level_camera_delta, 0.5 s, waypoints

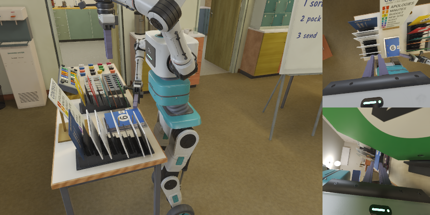R -149 691 1234, 1 18 -98, -7 98 18, 18. L -214 273 939, 0 100 0, -35 0 94, 14. Base. Camera 1540, 1 49 87, 100 -3 0

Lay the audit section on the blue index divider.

R507479523502489506500 L500500500500500500500 B500500500
